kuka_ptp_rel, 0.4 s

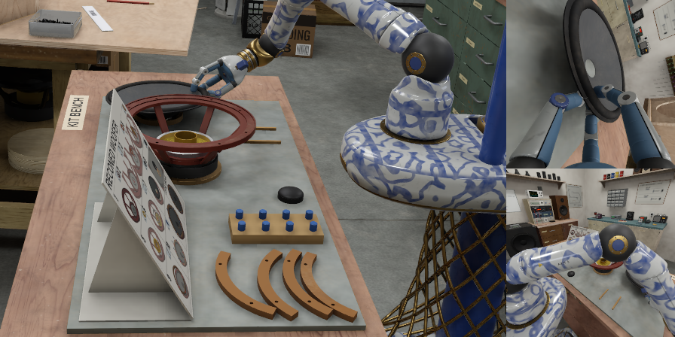R joints 47 65 -20 81 92 80 -82, 534 -360 63, 81 41 -42, 58 -68 45, 0, tips 0 -4 146, 9 7 146, -6 5 146. Torso joints 579. Base. Camera 660 1609 796, -13 -89 -43, -99 11 7

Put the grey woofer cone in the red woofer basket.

PTP_REL {A1 -0.63, A2 -6.51, A3 -0.80, A4 2.55, A5 -2.29, A6 0.68, A7 3.80}
GRIP(20.2)
